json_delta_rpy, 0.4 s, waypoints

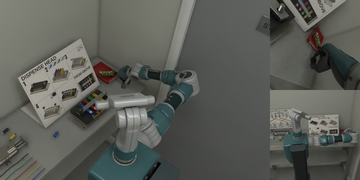R 442 -624 50, -2 -34 -94, 100 -7 1, 12, tips 15 29 124, 15 66 125, 7 44 63, -10 42 56, -22 41 51. Base. Camera -191 477 1331, 31 -61 -73, -82 -56 12

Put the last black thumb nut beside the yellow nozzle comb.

{"arm": {"position": {"x": 5.3, "y": 27.8, "z": 80.0}, "rotation": {"roll": 0.6, "pitch": -0.3, "yaw": 0.0}, "grip": 0.00, "thumb": {"thumb_x": 1.7, "thumb_y": 19.5, "thumb_z": -5.8}, "index": {"index_x": 2.8, "index_y": -19.2, "index_z": -6.1}, "middle": {"middle_x": 0.0, "middle_y": 0.1, "middle_z": -0.1}, "ring": {"ring_x": -0.3, "ring_y": 0.2, "ring_z": -0.2}, "little": {"little_x": 0.7, "little_y": -0.8, "little_z": 0.5}}}
